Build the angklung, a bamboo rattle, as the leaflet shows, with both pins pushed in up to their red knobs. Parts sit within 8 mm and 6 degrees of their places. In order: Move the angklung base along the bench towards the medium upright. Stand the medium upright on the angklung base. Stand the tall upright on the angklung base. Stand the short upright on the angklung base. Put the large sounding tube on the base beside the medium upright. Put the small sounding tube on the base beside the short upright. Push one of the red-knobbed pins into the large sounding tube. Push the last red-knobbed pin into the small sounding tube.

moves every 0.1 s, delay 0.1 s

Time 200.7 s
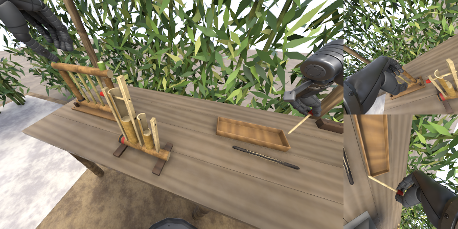C543 R618570325566565462501549587010t515533624i521557625m504557625r487552622l472553609e621533253 L426517326506597525477526406032t515476624i521430625m503430626r487429621l472427609e370532263

R449514483497512512500
R449513482497512513500
R449513482496512513500m500496498e492498512
R449513482496512512500
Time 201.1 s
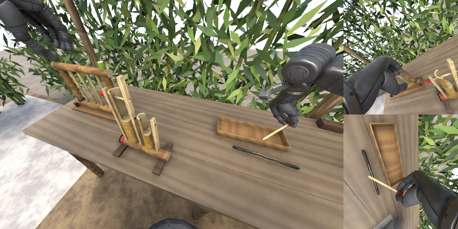C543 R597576317547573450506554584010t515533624i521557625m504557625r487552622l472553609e619533257 L426517326506597525477526406032t515476624i521430625m503430626r487429621l472427609e370532263

R450512483496513512500
R450508484496513512500
R450503485495513512500
R448496487494514511500
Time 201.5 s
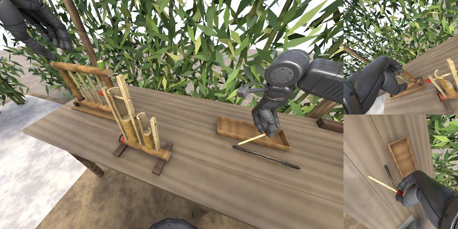C543 R575580310526575439511560579009t515533624i521557625m504557625r487552622l472553609e616533262 L426517326506597525477526406032t515476624i521430625m503430626r487429621l472427609e370532263

R448491489493515510500e482494519
R448488490492515509500e481492519
R448487490492515510500e481493519
R449486490492515510500e482495517
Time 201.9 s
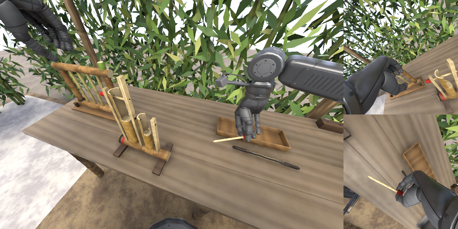C543 R553578306502570429518570570009t515533624i521557625m504557625r487552622l472553609e609531270 L427517326506597525477526406032t515476624i521430625m503430626r487429621l472427609e370532263

R449486490492516510500e483496516
R449487490492516509500e483497515
R449487490492515509500e483497515
R450487491493514509500e483497513
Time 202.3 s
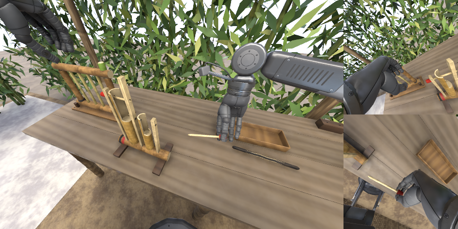C542 R531572302477561424522579557009t515533624i521557625m504557625r487552622l472553609e602530277 L426518326506597525477526406032t515476624i521430625m503430626r487429621l472427609e370532263

R454488492493512508500e484499512
R462491496495509506500e484498511
R470494499497506505500
R481497501
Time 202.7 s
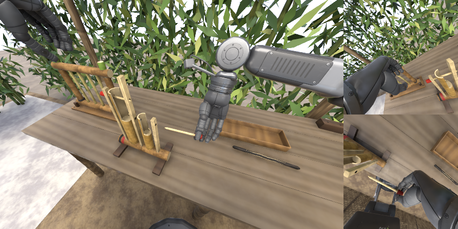C543 R512568299460551424522586547009t515533624i521557625m504557625r487552622l472553609e595528282 L426517326506597525477526406032t515476624i521430625m503430626r487429621l472427609e370532263

R490499501499501501500
R497499501500501500500
hold
hold
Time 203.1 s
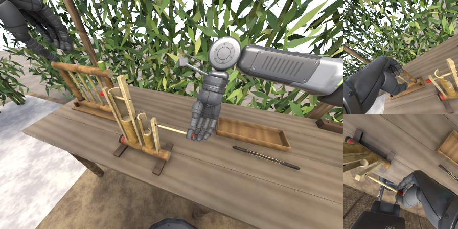C543 R508567300458550424521587545009t515533624i521557625m504557625r487552622l472553609e592528284 L427517326506597525477526406032t515476624i521430625m503430626r487429621l472427609e370532263

hold
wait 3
R502500499
hold
hold
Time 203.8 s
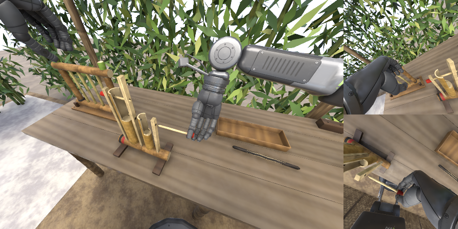C543 R508567300458550424521586546009t515533624i521557625m504557625r487552622l472553609e592528284 L427517326506597525477526406032t515476624i521430625m503430626r487429621l472427609e370532263

hold
R501499499500500501500
R500499499
R498500499500501501500
R496500499501501501500
R495500500
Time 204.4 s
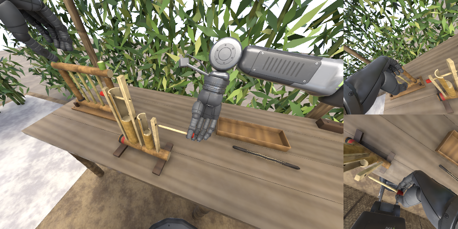C543 R508568300457550425521587545009t515533624i521557625m504557625r487552622l472553609e592529284 L427517326506597525477526406032t515476624i521430625m503430626r487429621l472427609e370532263

R494500501501500501500
R494500502
R495499502
R496499501
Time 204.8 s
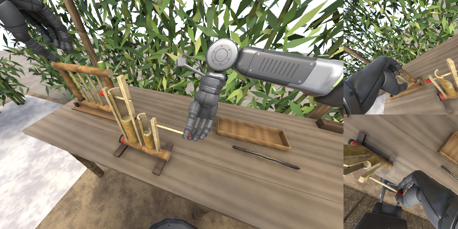C543 R505568301456550425520586546009t515533624i521557625m504557625r487552622l472553609e591529285 L426517326506597525477526406032t515476624i521430625m503430626r487429621l472427609e370532263

hold
R500499499
hold
hold
R500499499
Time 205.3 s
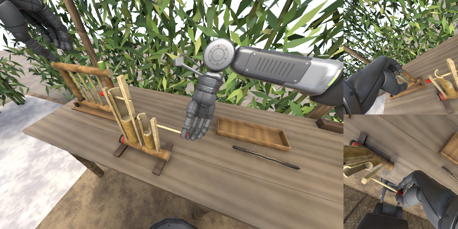C543 R504568301456550425520586546009t515533624i521557625m504557625r487552622l472553609e589529285 L427517326506597525477526406032t515476624i521430625m503430626r487429621l472427609e370532263

R498498500
R496498501
R493498501t501510498i500491497m501497499
R490499502
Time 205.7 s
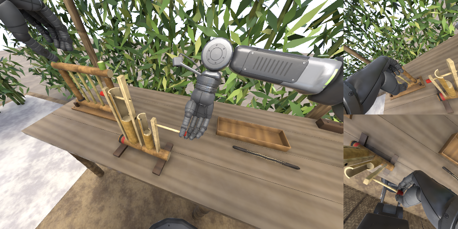C543 R502568302456550425520586546009t515533624i521557625m504557625r487552622l472553609e588529286 L427517326506597525477526406032t515476624i521430625m503430626r487429621l472427609e370532263

R487499504
R486499505499501500500t502512497i499491497m500496499r500499500
R486499505t501507498i499498500
R486499505t500498502i500503502m499501502
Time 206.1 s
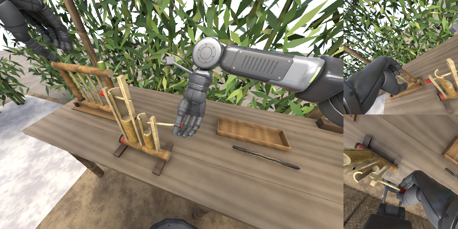C543 R497568304456549425520587545000t515540623i521550624m504553624r487551622l472553609e583528288 L427517326506597525477526406032t515476624i521430625m503430626r487429621l472427609e370532263

R486499505501500500500t500500501i500499501m500498501e485497505
R487499505t500502501m500497501e485495504
R490498504t500501500i500499500m500499500
R493499502t500506498i500497499m500499499
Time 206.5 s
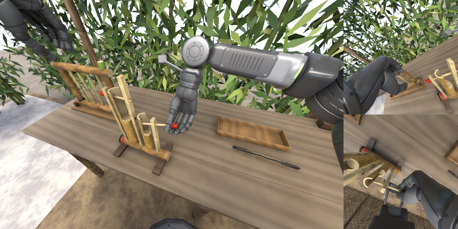C543 R491568306456550425520587546000t515540625i521551625m504551625r487551622l472553609e577527290 L427517326506597525477526406032t515476624i521430625m503430626r487429621l472427609e370532263

R496500501t501511497i500494498m500498499
Rt501512496i499493498m500497499
hold
Rr500496500l500496500
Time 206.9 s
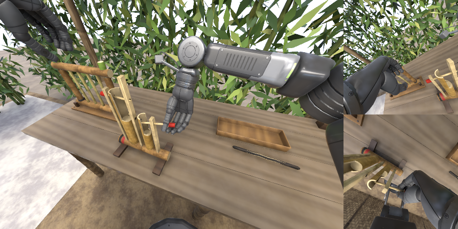C543 R489568307456550425520587546000t514543624i521552626m504550625r487551622l472553609e575527291 L427517326506597525477526406032t515476624i521430625m503430626r487429621l472427609e370532263

Rt502510496i500492497
hold
Rt501505499i500496499m500499500r500501500l500500499
Rt499500500i499501500m500501500r500503500l500503500
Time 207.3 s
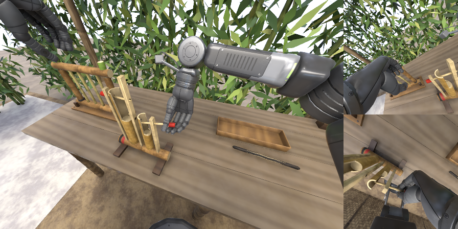C543 R489568307456550425520587546000t515543624i522551626m504550625r487547622l472549609e575527291 L427517326506597525477526406032t515476624i521430625m503430626r487429621l472427609e370532263

Rt500499500i499501500r500503500l500504500
Rt500499500i499502500m500502500r500503500l500504501
Rt500495500i500506500m500505500r500508500l500508500
Rt501489500i500510500m500511500r500508500l500511500
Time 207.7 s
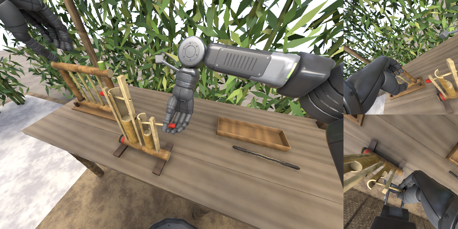C543 R489568307456550425520587546000t514541624i521554626m504552625r487551621l472554610e575527291 L427517326506597525477526406032t515476624i521430625m503430626r487429621l472427609e370532263

Rt501484500i500516500m500514500r500511500l500512500
Rt501482500i500516499m500515500r500513500l499516500
Rt500484500i500514499m500516500r500517500l500515500
Rt500491500r500514500l500511500
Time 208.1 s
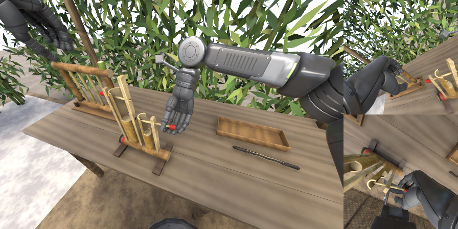C543 R489568307456550425520587546033t515523624i521571625m504569625r487566621l472572610e575527291 L427517326506597525477526406032t515476624i521430625m503430626r487429621l472427609e370532263

Rr500509500
hold
hold
hold
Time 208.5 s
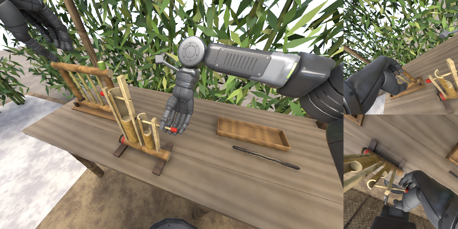C543 R489568307456550425520587546046t515517624i521577625m504578625r487578621l472579610e575527291 L427517326506597525477526406032t515476624i521430625m503430626r487429621l472427609e370532263

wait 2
R501501500
R502503501
R503503501
R504502500
R505502499499502502500
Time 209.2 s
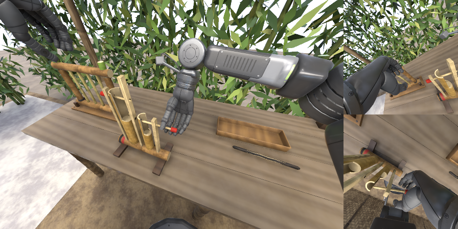C543 R490569308456550425520587546046t515517624i521577625m504578625r487578621l472579610e575528291 L427517326506597525477526406032t515476624i521430625m503430626r487429621l472427609e370532263

R507503499499504504500
R509503499498507507500
R511503499497511509500
R512502498496513511500
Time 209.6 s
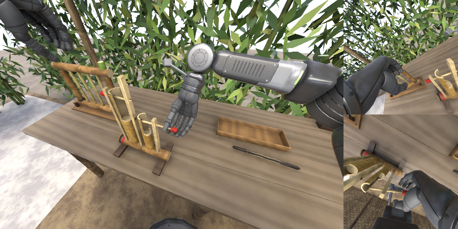C543 R492570308447545428518589542046t515517624i521577625m504578625r487578621l472579610e580531290 L427517326506597525477526406032t515476624i521430625m503430626r487429621l472427609e370532263

R512501497496514512500t500501500i500499500m500499500r500499500l500499499
R511501497496515513500t500505500i500498500
R511501497496516514500t500502500r500498500
R511502497496515513500t500503500l500499500
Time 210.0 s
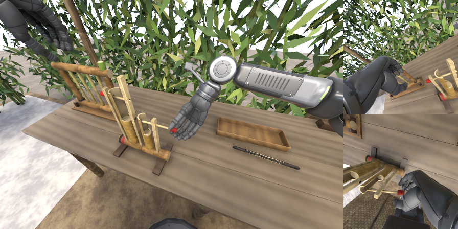C543 R495571308427530439510593534043t515519624i521576625m504577625r487577621l472578609e594537285 L427517326506597525477526406032t515476624i521430625m503430626r487429621l472427609e370532263

R511503497496515513500t500506499i500497500m500498500r500498500l500498500
R511503497496515513500t500499500i500501500m500500501r500498500e527515479
R511503497496515513500t500503500i500498500m500499500r500497500l500498500
R511503497496515513500t500498500m500498500r500498500
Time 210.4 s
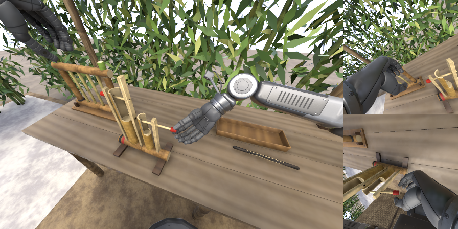C543 R499572308411512455499596528039t515522624i521575625m504576625r487575622l472576609e606544277 L426517326506597525477526406032t515476624i521430625m503430626r487429621l472427609e370532263

R510503497496515513500t500501500i500499500m500499500r500498500l500498500
R509502497496514512500t500505499i500498500m500498500
R508502497497512510500t500502500i500497500m500496500r500498500l500498500
R506502498498508508500t500501500i500499500m500499500
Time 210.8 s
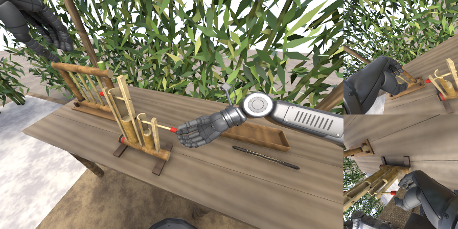C543 R502572308404493474487596524034t515524624i521572625m504574625r487572621l472574609e615551268 L426517326506597525477526406032t515476624i521430625m503430626r487429621l472427609e370532263

R504501499498505505500t500498501i500499500m500499500
Rt500500501
Rt500505500i500497500m500498500
Rt500501500i501500500m500499500
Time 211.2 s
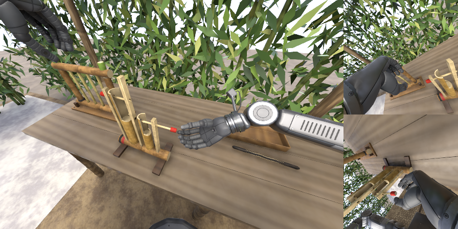C543 R503573308403487480483596523033t515524624i521571625m504572625r487571621l472573609e618554264 L426517326506597525477526406032t515476624i521430625m503430626r487429621l472427609e370532263

Rt500498500m500499500
Rt500497500i500501500m500499500
R499499499
R498498499
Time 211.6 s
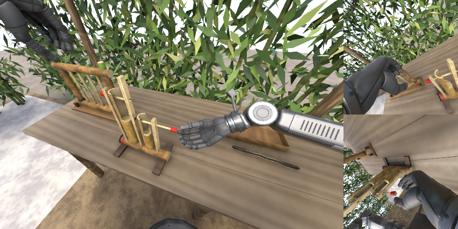C543 R503573308403487480483596523033t515524624i521571625m504571625r487571621l472573609e618554264 L427517326506597525477526406032t515476624i521430625m503430626r487429621l472427609e370532263

R495497499
R491496499
R489496500
R488496500
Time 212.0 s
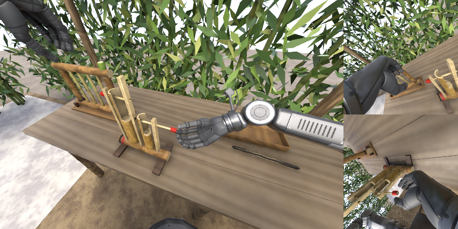C543 R500572308403487480483596523033t515523624i521571625m504570625r487571621l472573609e617553265 L427517326506597525477526406032t515476624i521430625m503430626r487429621l472427609e370532263

R490496501
R493497500
R497498499
hold
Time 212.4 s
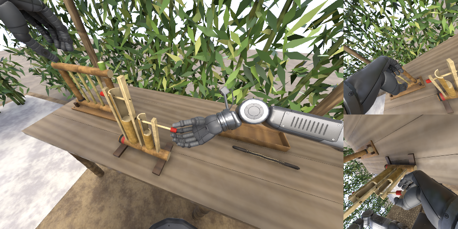C543 R497571308403487480483596523033t515523624i521571625m504570625r487571621l472573609e615552268 L427517326506597525477526406032t515476624i521430625m503430626r487429621l472427609e370532263

hold
Rt500503500i500498500m500498500r500497500l500497500
Rt500505500i500496500m500495500r500495500l500495500
Ri500496500r500495500l500495500
Rt500504500i500496500m500495500r500495500l500495500
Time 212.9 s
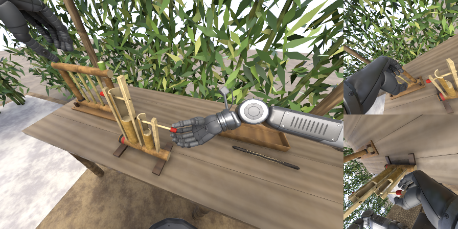C543 R497571308403487480483596523028t515526624i521569625m504568625r487568621l472571609e615552269 L427517326506597525477526406032t515476624i521430625m503430626r487429621l472427609e370532263

Rt500504500i500496500m500495500r500495500l500495500
Rt500504500i500496500m500495500r500495500l500495500
Rt500504500i500496500m500495500r500495500l500495500
Rt500504500i500496500m500495500r500495500l500496500
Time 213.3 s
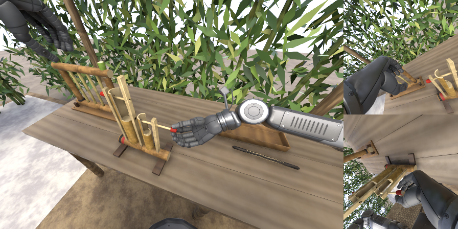C543 R497571308403487480483596523017t515531624i521564625m504562625r487562622l472564609e615552269 L426517326506597525477526406032t515476624i521430625m503430626r487429621l472427609e370532263

Rt500504500i500496500m500495500r500495500l500496500
Rt500502500i500495500m500498500r500495500l500496500
Rt500499500i500495500m500501500r500495500l500496500
Rt500504499i500499500m500498499l500496500
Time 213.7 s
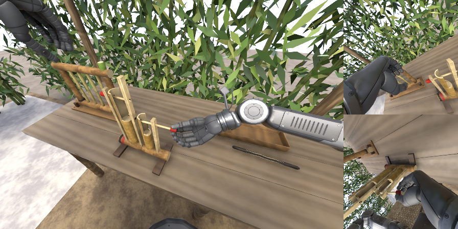C543 R497571308403487480483596523010t515533625i521559626m504558626r487556622l472559609e615552269 L426517326506597525477526406032t515476624i521430625m503430626r487429621l472427609e370532263

Rt500509498i500499499m500497499
Rt501511497i500498499
Ri500497498
Ri499495498m501495498l500499500
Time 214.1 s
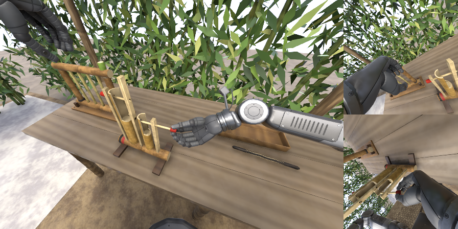C543 R497571308403487480483596523009t516535625i521559626m504558626r487552622l472555609e615552269 L426517326506597525477526406032t515476624i521430625m503430626r487429621l472427609e370532263

hold
Rt500508498
R500499499
hold
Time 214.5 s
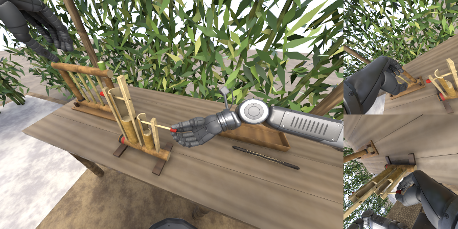C543 R497571308403487480483596523008t516535624i521558625m504558626r487552622l472554609e615552269 L426517326506597525477526406032t515476624i521430625m503430626r487429621l472427609e370532263

hold
hold
R500498498500501499500
R500497497499503498500
R500496496499505496500e501483498
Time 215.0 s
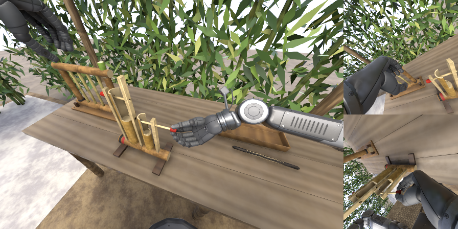C543 R496571308403488481483596523008t516535625i521558625m504558626r487552622l472554609e614552269 L426517326506597525477526406032t515476624i521430625m503430626r487429621l472427609e370532263

R500495495498506495500e501478497
R499494494498507494500t500509497i500496499m500495498
R499494494497507494500t500510497
R499495494497507494500
